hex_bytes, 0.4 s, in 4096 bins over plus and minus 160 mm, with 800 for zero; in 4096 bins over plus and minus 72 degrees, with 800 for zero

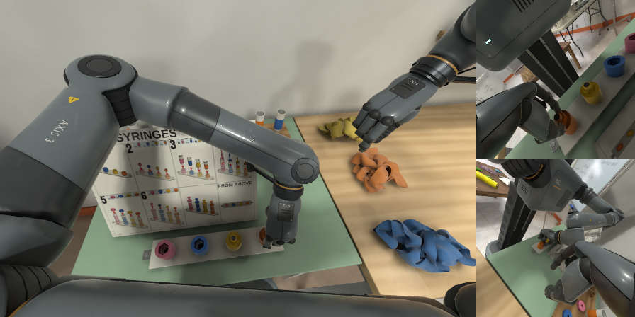R 299 292 279, 0 100 0, -93 0 -38, 18, tips 17 23 124, 26 70 125, 6 44 74, -13 40 66. L 82 482 128, -2 100 -1, 12 1 99, 9, tips 18 -29 123, 25 -63 124, 6 -45 64, -14 -43 57. Base. Camera 541, 0 79 62, 100 0 0

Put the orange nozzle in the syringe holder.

800800800800800800CEA8008008008008008008008008008008008008098007F2800800800E027E28AC82880D751829800800800800800800800800800
